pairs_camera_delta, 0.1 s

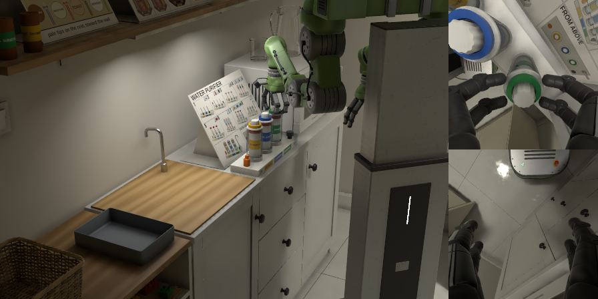R 538 -109 2417, 1 93 38, -96 11 -25, 126, tips 18 -74 147, 18 74 147, -18 74 147, -18 -74 147. L 194 -142 2447, 1 92 38, -35 -35 87, 45, tips 18 31 130, 18 -30 131, -18 -30 131, -18 31 131. Base. Camera 1749, -1 -93 -38

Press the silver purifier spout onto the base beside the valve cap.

R: position x=+0 y=+0 z=+0 | L: position x=+0 y=-1 z=+0 grip=+2 thumb thumb_x=+0 thumb_y=+1 thumb_z=+0 index index_x=+0 index_y=-1 index_z=+0 middle middle_x=+0 middle_y=-1 middle_z=+0 ring ring_x=+0 ring_y=+1 ring_z=+0 | base forward=+0 left=+0 turn_left=+0.0
